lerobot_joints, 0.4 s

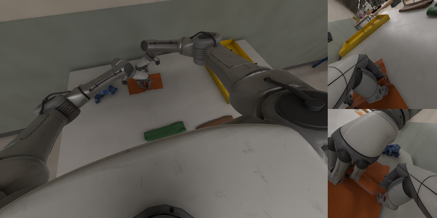R joints 69 27 -80 57 115 -47 -60, 726 -57 821, 0 1 -100, 9 100 1, 0, tips 18 45 133, 25 61 135, 7 59 134, -11 46 60. L joints 54 23 -62 81 81 -58 -40, 616 -48 820, -1 -1 -100, 9 100 -1, 1, tips 17 -42 133, 25 -59 135, 7 -58 134, -11 -46 61. Torso joints 785. Base. Camera 116 -20 1461, 41 -14 -90, -31 -95 0
{"right_j1.pos": 68.7, "right_j2.pos": 27.5, "right_j3.pos": -79.7, "right_j4.pos": 56.7, "right_j5.pos": 115.4, "right_j6.pos": -46.8, "right_j7.pos": -59.9, "right_grip.pos": 0, "right_thumb_x.pos": 17.7, "right_thumb_y.pos": 44.7, "right_thumb_z.pos": 132.5, "right_index_x.pos": 25.0, "right_index_y.pos": 60.7, "right_index_z.pos": 134.9, "right_middle_x.pos": 6.6, "right_middle_y.pos": 58.7, "right_middle_z.pos": 134.3, "right_ring_x.pos": -10.9, "right_ring_y.pos": 46.5, "right_ring_z.pos": 60.3, "left_j1.pos": 53.7, "left_j2.pos": 22.8, "left_j3.pos": -61.8, "left_j4.pos": 80.9, "left_j5.pos": 80.8, "left_j6.pos": -57.7, "left_j7.pos": -40.3, "left_grip.pos": 1, "left_thumb_x.pos": 17.2, "left_thumb_y.pos": -41.7, "left_thumb_z.pos": 132.6, "left_index_x.pos": 24.9, "left_index_y.pos": -58.9, "left_index_z.pos": 134.7, "left_middle_x.pos": 6.6, "left_middle_y.pos": -58.1, "left_middle_z.pos": 134.0, "left_ring_x.pos": -10.7, "left_ring_y.pos": -46.4, "left_ring_z.pos": 60.7, "t1.pos": 784.6, "forward.pos": 0.0, "left.pos": 0.0, "turn_left.pos": 0.0}

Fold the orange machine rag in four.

{"right_j1.pos": 69.0, "right_j2.pos": 27.8, "right_j3.pos": -79.8, "right_j4.pos": 57.4, "right_j5.pos": 115.3, "right_j6.pos": -46.7, "right_j7.pos": -59.3, "right_grip.pos": 0, "right_thumb_x.pos": 18.7, "right_thumb_y.pos": 56.4, "right_thumb_z.pos": 128.6, "right_index_x.pos": 24.0, "right_index_y.pos": 52.7, "right_index_z.pos": 131.9, "right_middle_x.pos": 5.7, "right_middle_y.pos": 51.6, "right_middle_z.pos": 131.3, "right_ring_x.pos": -10.9, "right_ring_y.pos": 46.3, "right_ring_z.pos": 60.4, "left_j1.pos": 53.8, "left_j2.pos": 23.0, "left_j3.pos": -61.7, "left_j4.pos": 81.2, "left_j5.pos": 80.8, "left_j6.pos": -57.9, "left_j7.pos": -40.0, "left_grip.pos": 0, "left_thumb_x.pos": 18.2, "left_thumb_y.pos": -53.0, "left_thumb_z.pos": 128.4, "left_index_x.pos": 23.9, "left_index_y.pos": -51.9, "left_index_z.pos": 131.7, "left_middle_x.pos": 6.6, "left_middle_y.pos": -51.1, "left_middle_z.pos": 131.0, "left_ring_x.pos": -10.7, "left_ring_y.pos": -45.8, "left_ring_z.pos": 60.7, "t1.pos": 784.6, "forward.pos": 0.0, "left.pos": 0.1, "turn_left.pos": 0.0}
